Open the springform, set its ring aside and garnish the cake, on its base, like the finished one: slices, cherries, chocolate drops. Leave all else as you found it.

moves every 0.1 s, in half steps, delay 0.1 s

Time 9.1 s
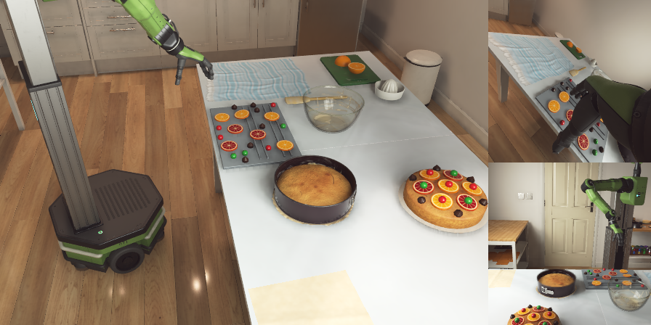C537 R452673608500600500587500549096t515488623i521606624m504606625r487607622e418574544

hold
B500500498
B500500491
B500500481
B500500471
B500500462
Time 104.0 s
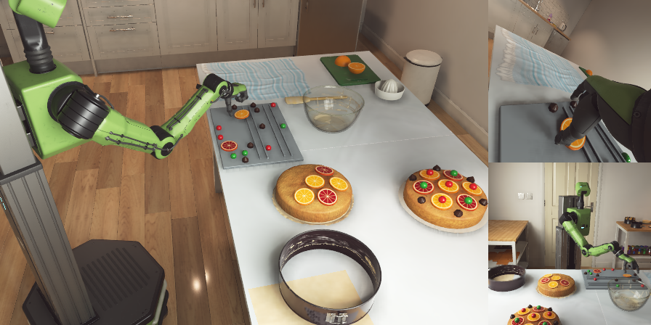C537 R490716633517596524553471580055t515499624i515595625m506543574r490540566e425704551

R498506499
R498504499500500500500
R500504500
hold
R502504501
R510504502502502501500
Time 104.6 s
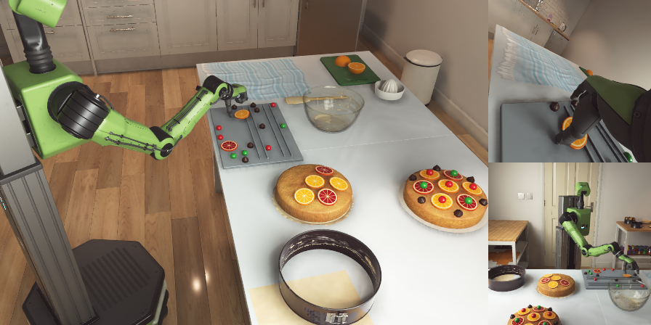C537 R490716633517596524553471580055t515499624i515595625m506543574r490540566e425704551

R518502502502504501500
R526502503501506503500
R529502502501506503500
R525494503502506501500t499501500
R516486502500504500500
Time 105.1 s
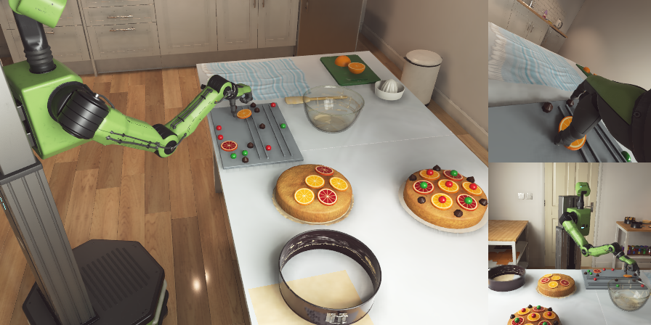C537 R496716633516596524557471577056t516498624i515595625m506543574r490540566e430702552

R510474495492500504500
R505472487484498509500
R506476483477498515500
R508488479474500518500
R508494484477500515500
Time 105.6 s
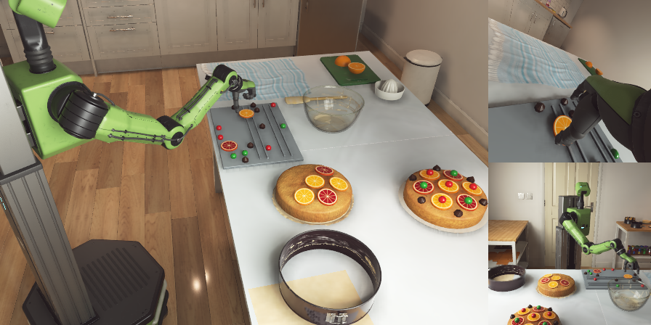C537 R498711629507599510558488580055t515499624i515595625m506543574r490540566e437693554

R505498487486500510500
R503500492492500505500
R501502496
hold
hold
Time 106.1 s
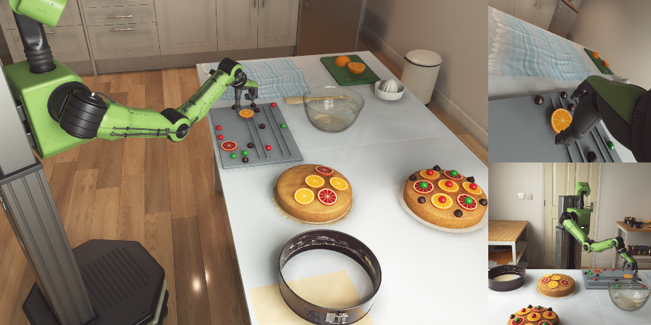C537 R498711627502600502559497581055t515499624i515595625m506543574r490540566e439689555

hold
R499516497t500505500i500496500
R499532497i500495500
R499536497t500505500i500495500
R499528497t500505500i500495500
R499518497t500505500i500495500
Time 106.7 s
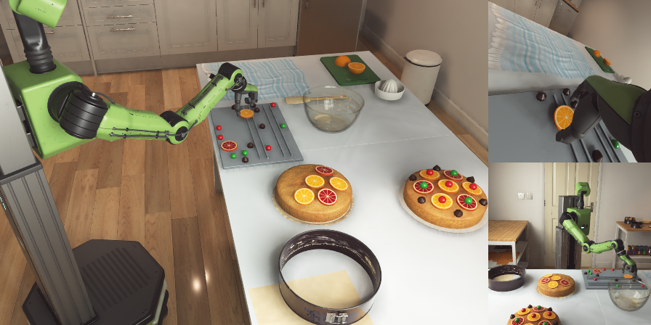C537 R498716627502600502559497581047t515504624i515589625m506543574r490540566e438692554

R500510500t500505500i500495500
Rt500505500i500495500
Rt500504500i500495500
Rt500504500i500495500
Rt500504500i500495500
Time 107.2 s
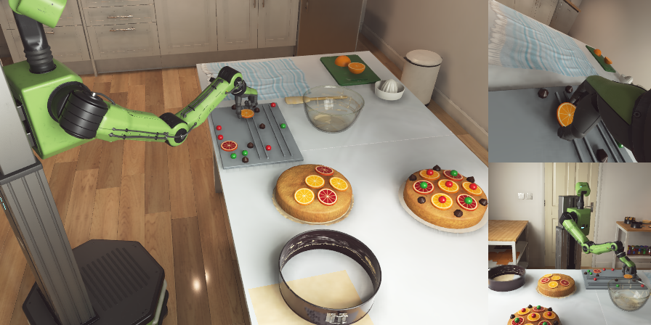C537 R498718627502600503559497581036t515512624i515582625m506543574r490540566e438693554

Rt500501500i500498500
Rt500502500i500496500m500500498r500500498
Rm500500497r500500497
Rt501503500i501495500
R501498498m500500497r500501498
R501484498t500503500
R501464498500502500500r500500499
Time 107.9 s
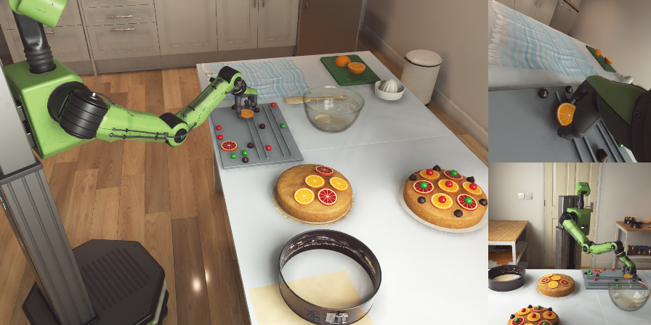C537 R498717627502600502559497581036t515511624i515581625m506543570r490541562e438693554

R505434493t500504500
R509418482500504500500
R522430453500512500500
R534456425497520501500
R541482406496524501500
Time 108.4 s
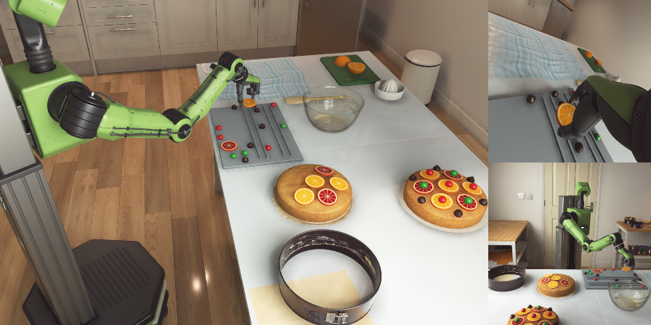C537 R502702618502600502565497576035t515512625i515581625m506543570r490541562e443690552

R545492401496524501500
R544500401494524498500
R545500399494524498500
R543500399495526496500
R545500399495526496500
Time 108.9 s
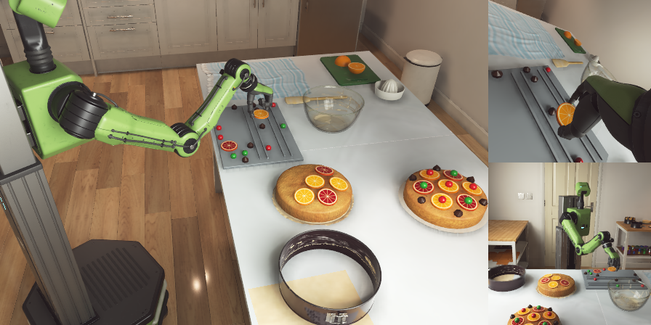C537 R514701592504600497581498559035t515512625i515581625m506543570r490541562e449696538

R545500399493524495500
R545500399492524493500
R543500399492524493500
R543500399493524491500
R543498399493524491500
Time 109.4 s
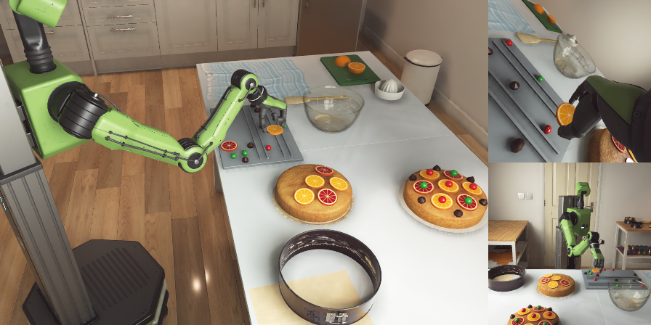C537 R525701566508599490591496540035t515512625i515581625m506543570r490541562e456698522

R543500399493524491500
R543500399493524491500
R543502399491522488500
R543500401491520488500
R542502402491520488500
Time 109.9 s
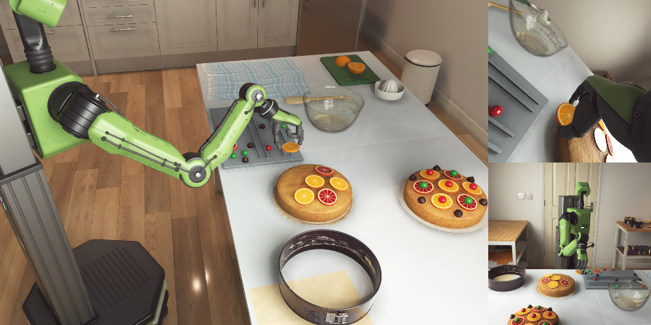C537 R537701540514597482597490521035t515512625i515581625m506543570r490541562e460698504

R537514416493516489500
R527530433493510491500
R514536461
R505532485
R501518498
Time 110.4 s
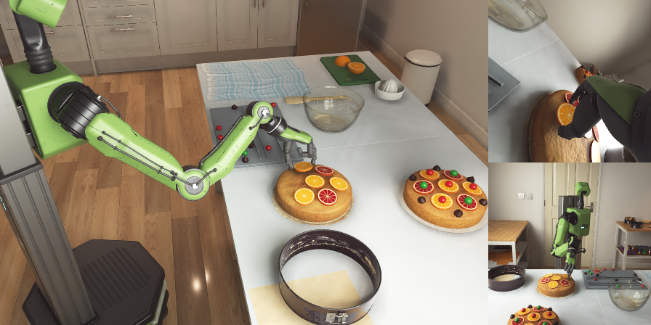C537 R543707525519595476598484514035t515512625i515581625m506543570r490541562e459699493

R500506500500500500500
hold
hold
Rt501503500i500498500
R497498501t500501500i500499500
R497496501t500499500i500501500
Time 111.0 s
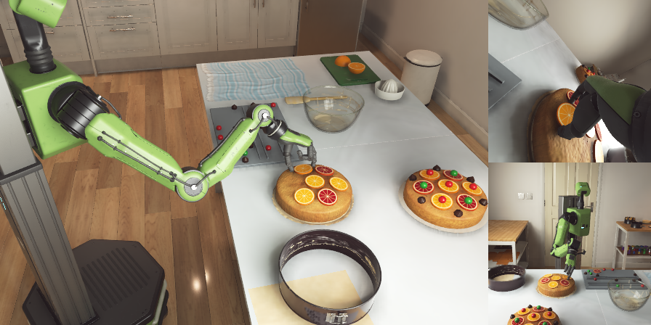C537 R543708525519595476598484514035t516512625i515581625m506543570r490541562e459699492

R499490502t500498500i500502500
R499478502t500496500i500504500
R494468506t500494500i500506500m500500501
R470472523503498503500t500489500i500511500m500500502r500500502
R444482543507496505500m500500503r500500503
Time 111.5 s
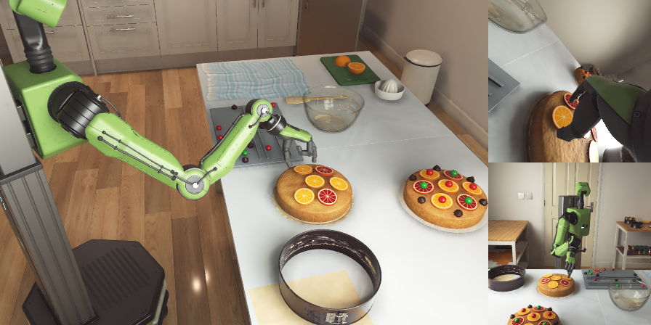C537 R540703527518596477598485514046t515505625i515589626m506543570r490541562e460698494

R426498558508492507500t500494500i500506500m500500503r500500503
R420508562509492510500
R418512566511492510500m500500502r500500501
R420512567513492511500
R420512567515490512500
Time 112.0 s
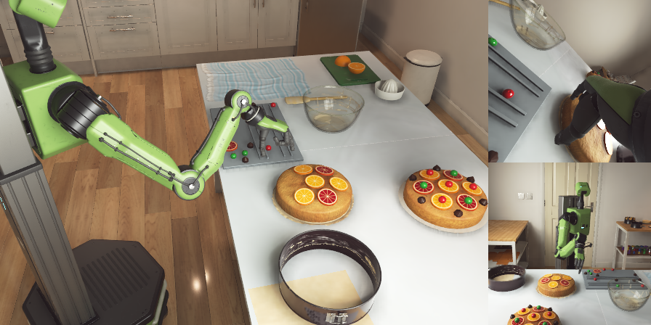C537 R520704543512598487598490520055t515499625i515595626m506543574r490541565e453706502

R420514567514490514500
R418514566514488514500
R418514566512486513500
R418516566510480512500
R421518565507474509500
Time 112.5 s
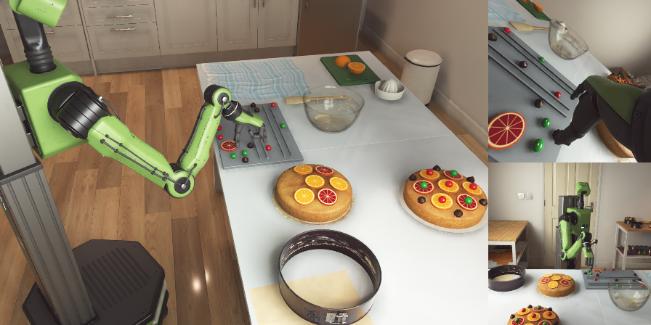C537 R499708561502600499595498531055t515499625i515595626m506543574r490541566e443713514

R429518559504470506500
R438518552503470503500
R454514539502476501500
R469510527500482500500
R484508513
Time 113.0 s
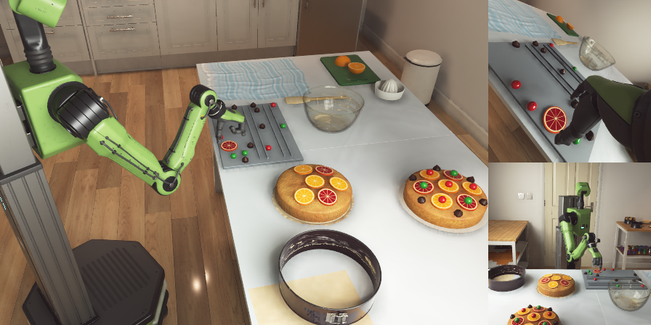C537 R485712572500600501585499552055t515499625i515595626m506543574r490541566e432718522

R494506506
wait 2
R500500500
hold
R500502500t500503500i500497500
R502514501500500500500t500504500i500496500
R501528503i500496500
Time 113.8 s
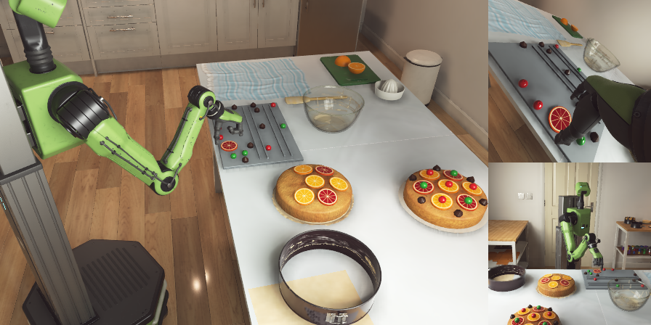C537 R484713573499600502585500553053t515501625i515593626m506543574r490541566e430718522

R499534502t500504500i500496500
R500530500i500496500
R500518500t500504500i500496500
R500510500t500503500i500496500
Rt500503500i500496500
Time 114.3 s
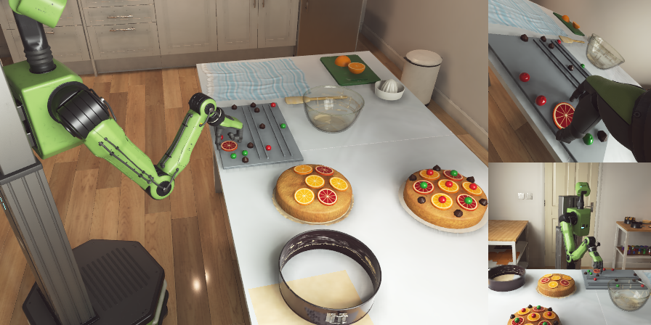C537 R484720573499600502585500553044t515506625i515587626m506543574r490541566e427721520

Rt500503500i500496500
Rt500503500i500495500
Rt500503500
Rt500504500i500495500
Ri500495500
R500504500t500504500i500495500
Rt500499500i500499500
Rt500504500i500496500m500500498r500500499
R500504500500498500500m500500497r500500497
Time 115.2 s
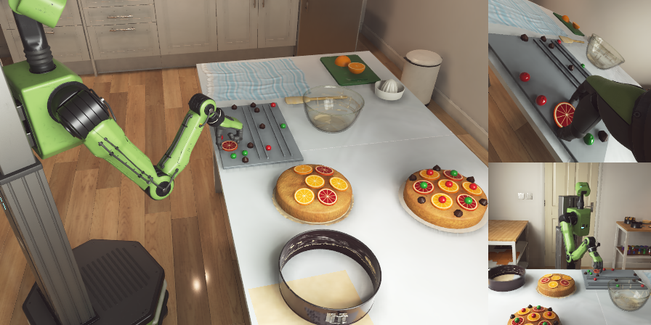C537 R484720573499600502585499553038t515509625i515581626m506543574r490541565e427721520

Rm500500497
R500504500500500500500t500505500i501495500m500500497r500500497
R500500500
R500484500501500498500
R501462498t500505500m500501498r500501499
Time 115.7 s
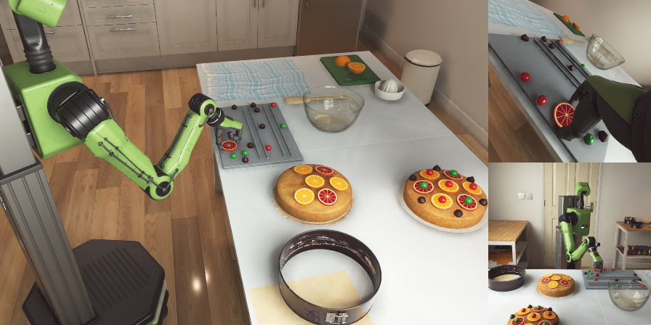C537 R484719573500600502584499554036t515510625i515579626m506543570r490541562e428721520

R505430493501502496500
R512412483502506494500
R526424463502518494500
R542452443501530496500
R550476433501536496500
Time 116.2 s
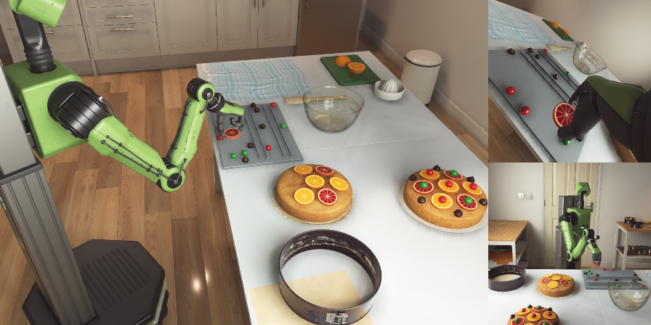C537 R489702566505600503590495543036t515510625i515579626m506544568r490542561e439714520

R553490432501536496500
R551500431499538497500
R551502431499538497500
R551500429501538498500
R551500431501538498500
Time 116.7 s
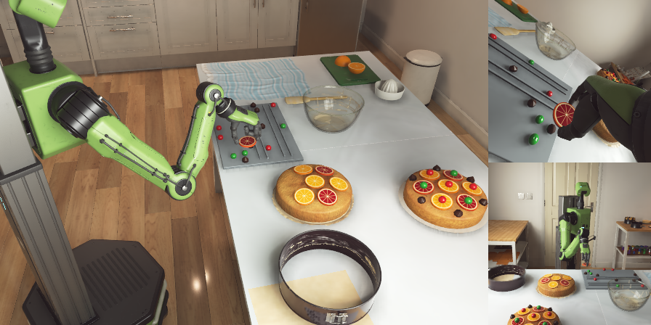C537 R503701548508600502599492510036t515510625i515579626m506544568r490542561e449710505

R548500432501538498500t501505499i500495499
R548500432501536498500
R549500430502536494500
R551500429503536492500
R551498429503536491500
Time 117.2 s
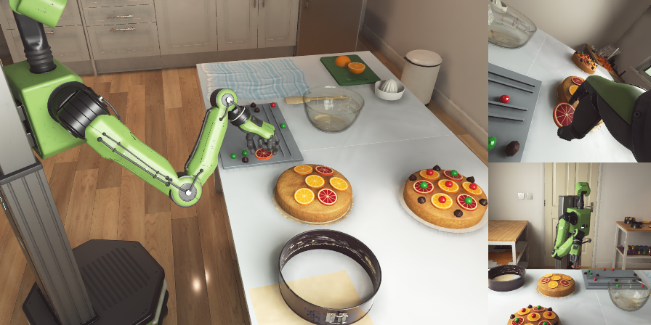C537 R516701531511599500597489477036t515511624i515579625m506544568r490542561e454704491

R552498427504536489500
R551500425505534487500
R551502425505534487500
R546514432505528487500
R540528444504522489500
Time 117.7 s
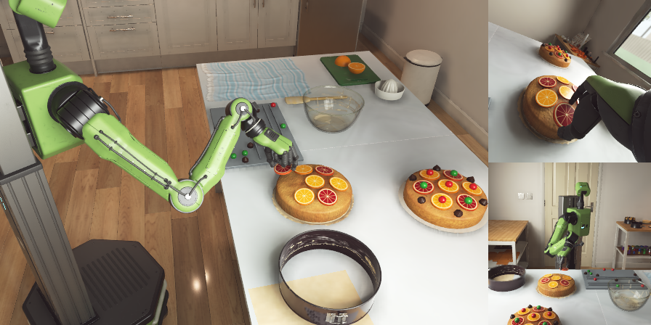C537 R530702513521598500584481449036t515511624i515579625m506544568r490542561e456698478

R523536466
R507534488499502496500
R499522497
R497506501498498499500
hold
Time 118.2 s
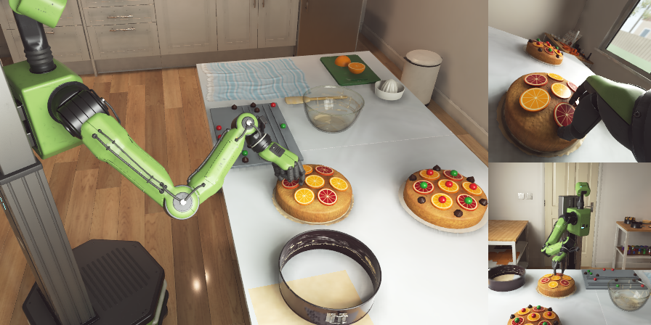C537 R533708508525597499581479445036t515511624i515579625m506544568r490542561e454699473

R499500502500500500500
hold
hold
R500498500t500503500i500497500
R500496500t500501500i500499500
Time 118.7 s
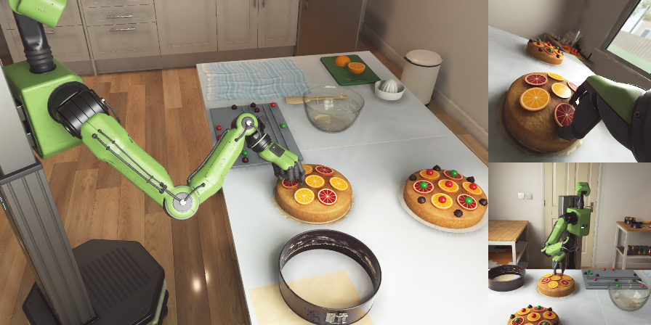C537 R533708508525597499581479445036t515511624i515579625m506544568r490542561e454699473

R499494502t500499500i500501500
R499492502t500498500i500502500
R499490502498500506500t500497500i500503500
R502488501496500511500t500496500i500504500
R504482501494500517500t500492500i500511500m500500503r500499502
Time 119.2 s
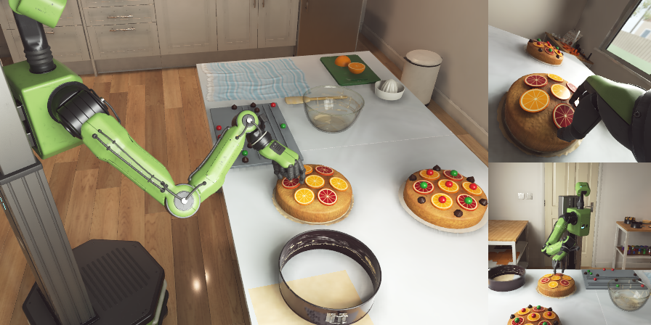C537 R533706508521598498582481446041t515507624i515582625m506544568r490542561e456698475

R504476499492500521500t500494500m500499504r500499504
R504474501494498523500m500499505r500499504
R502476501494496523500
R502480501495496519500r500500502
R500484500497498514500
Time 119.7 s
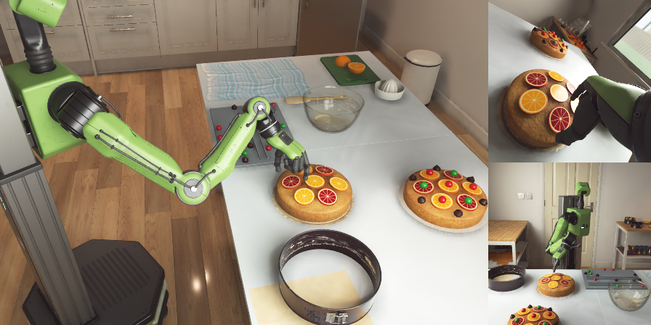C537 R533700508502600493585494448051t515501624i515592625m506543574r490540565e462693485

R500492500499498508500
Rm500500501
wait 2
Ri500501500
Rt500497500i500504500
Rt500492501i500509500
Rt500489500i500511499
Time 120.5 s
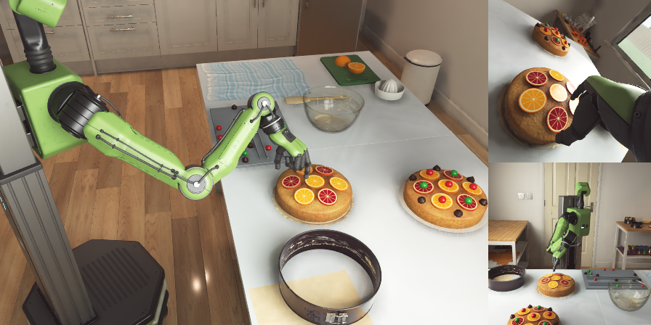C537 R533699508499600492586497449057t515498624i515597626m506543574r490540566e463692486

Rt500490498i500509498
hold
Rt500497499
hold
Ri501500500
hold
